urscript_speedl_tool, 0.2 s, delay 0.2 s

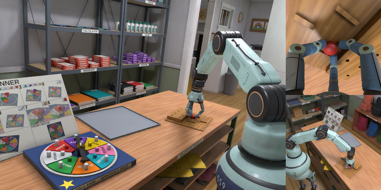R 347 474 1328, -1 100 0, -90 -1 44, 32, tips 0 -26 146, 19 11 145, -21 13 146. Base. Camera 502, 3 27 96, 100 -10 0

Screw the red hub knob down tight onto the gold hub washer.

speedl(in_tool([0.005, -0.008, -0.009, 0.00, 0.00, 0.00]), a=5)
rq_move(223)
set_thumb([0.000, 0.000, 0.000])
set_index([0.000, 0.000, 0.000])
set_middle([0.000, 0.000, 0.000])
set_base([0.000, 0.000, 0.00])
